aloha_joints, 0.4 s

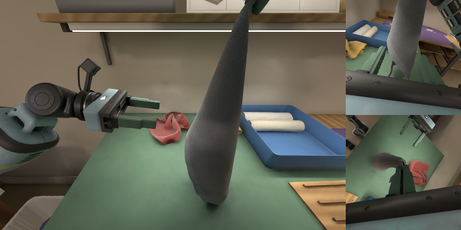R joints 155 27 -65 66 127 -108 -81, 484 -124 470, 0 54 -84, 59 68 43, 3. L joints 97 43 -44 112 123 -49 -36, 485 46 274, 0 -99 -14, -100 0 1, 70. Torso joints 311. Base. Head 0 33. Camera 233 0 432, 84 0 -54, 0 -100 0
[1.687, 0.747, -0.776, 1.950, 2.151, -0.861, -0.626, 0.63, 2.714, 0.479, -1.142, 1.148, 2.211, -1.891, -1.414, 0.02, 0.311, 0.000, 0.000, 0.000, 0.000, 0.575]

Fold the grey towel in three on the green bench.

[1.677, 0.752, -0.767, 1.949, 2.163, -0.873, -0.641, 0.63, 2.702, 0.473, -1.106, 1.150, 2.194, -1.908, -1.703, 0.00, 0.312, 0.000, 0.000, 0.000, 0.000, 0.578]
